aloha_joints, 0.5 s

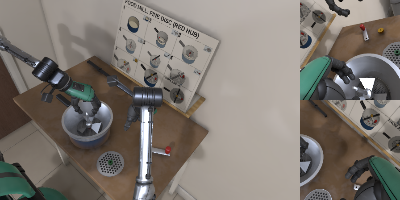R joints 57 48 -27 111 75 -100 30, 468 -188 220, -33 15 -93, 91 33 -26, 40, tips 15 19 124, 24 74 125, 7 74 126, -10 40 66, -22 39 60. L joints 97 45 -93 125 63 -59 46, 427 2 145, 0 -2 -100, -74 68 -1, 32, tips 14 -23 124, 23 -71 125, 7 -70 125, -10 -40 62, -22 -40 55. Torso joints 238. Base. Camera 152 -478 804, 55 39 -74, 65 -75 10
[1.698, 0.782, -1.618, 2.182, 1.097, -1.023, 0.798, 0.34, 0.014, -0.023, 0.124, 0.023, -0.071, 0.125, 0.007, -0.070, 0.125, -0.010, -0.040, 0.062, -0.022, -0.040, 0.055, 0.996, 0.836, -0.473, 1.935, 1.311, -1.751, 0.523, 0.42, 0.015, 0.019, 0.124, 0.024, 0.074, 0.125, 0.007, 0.074, 0.126, -0.010, 0.040, 0.066, -0.022, 0.039, 0.060, 0.238, 0.000, 0.000, 0.000]

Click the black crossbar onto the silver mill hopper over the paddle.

[1.688, 0.901, -1.584, 2.023, 1.164, -1.005, 0.683, 0.40, 0.015, -0.020, 0.124, 0.023, -0.074, 0.125, 0.007, -0.074, 0.125, -0.010, -0.040, 0.065, -0.021, -0.039, 0.060, 0.995, 0.837, -0.473, 1.936, 1.311, -1.751, 0.523, 0.41, 0.015, 0.020, 0.125, 0.024, 0.074, 0.125, 0.007, 0.074, 0.125, -0.010, 0.040, 0.065, -0.022, 0.040, 0.059, 0.238, 0.000, 0.000, 0.000]
